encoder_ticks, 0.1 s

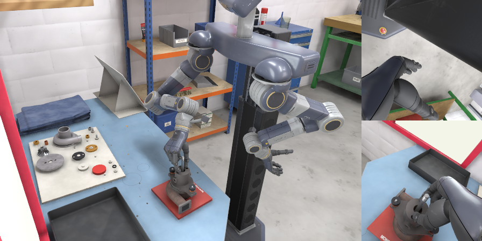R joints 21 41 -91 116 14 -78 73, 348 97 150, -6 32 -94, 95 32 4, 13, tips 16 28 124, 15 67 125, 7 45 63, -10 43 57, -22 42 51. L joints -17 -63 -17 120 -1 -103 0, -148 185 60, -91 39 -14, -2 29 96, 96, tips 15 12 123, 21 -106 124, 4 -106 125, -13 -107 122, -28 -104 102. Torso joints 585. Base. Camera 825 841 869, -46 -73 -50, -86 51 3
2284,2519,1018,3366,2203,1164,2878,13,16,28,124,15,67,125,7,45,63,-10,43,57,-22,42,51,1853,1336,1851,3412,2042,875,2052,96,15,12,123,21,-106,124,4,-106,125,-13,-107,122,-28,-104,102,585,0,0,2048

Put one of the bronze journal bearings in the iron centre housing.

2284,2518,1017,3366,2202,1165,2878,21,15,21,124,15,69,125,7,45,69,-10,42,61,-21,40,57,1853,1336,1851,3412,2042,874,2052,96,15,12,123,21,-106,124,4,-106,125,-13,-107,122,-28,-104,102,585,0,0,2048
